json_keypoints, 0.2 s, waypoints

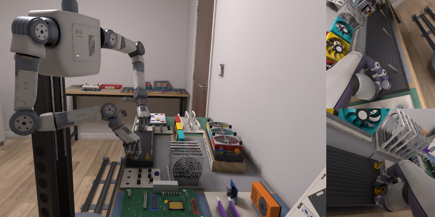R 385 -24 845, 4 0 -100, 100 1 4, 13, tips 10 32 124, 23 59 126, 4 61 126, -10 43 56, -22 42 51. L 241 335 846, 2 -3 -100, -63 78 -4, 0, tips 7 -49 119, 25 -54 126, 8 -56 125, -10 -43 56, -22 -42 51. Base. Camera 888 -906 1299, -37 90 -22, 92 39 3
{"right": {"points": [381.1, -24.6, 965.3, 368.8, -24.2, 844.7, 402.0, -24.0, 845.9], "thumb": [9.6, 32.1, 124.2], "index": [23.4, 59.4, 125.7], "middle": [4.3, 61.2, 126.2], "ring": [-10.1, 43.3, 55.8], "little": [-21.8, 41.5, 51.2]}, "left": {"points": [238.2, 338.9, 966.1, 234.8, 343.0, 845.8, 247.4, 327.5, 846.5], "thumb": [6.7, -48.8, 118.5], "index": [24.9, -53.7, 125.6], "middle": [7.6, -56.2, 125.1], "ring": [-10.0, -43.0, 56.0], "little": [-21.8, -41.6, 51.1]}, "base": [0.0, 0.0, 0.000]}

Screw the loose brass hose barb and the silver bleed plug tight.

{"right": {"points": [384.1, -26.2, 964.8, 364.6, -26.7, 844.5, 407.1, -26.3, 845.1], "thumb": [11.7, 26.7, 124.1], "index": [23.3, 64.7, 125.6], "middle": [4.3, 66.3, 126.2], "ring": [-10.2, 42.9, 56.6], "little": [-21.6, 41.0, 53.2]}, "left": {"points": [236.7, 340.8, 964.9, 232.6, 345.4, 844.6, 245.2, 329.9, 845.3], "thumb": [17.6, -63.8, 112.5], "index": [20.2, -38.9, 118.7], "middle": [5.2, -41.8, 117.8], "ring": [-10.1, -43.2, 55.8], "little": [-21.4, -41.6, 51.1]}}
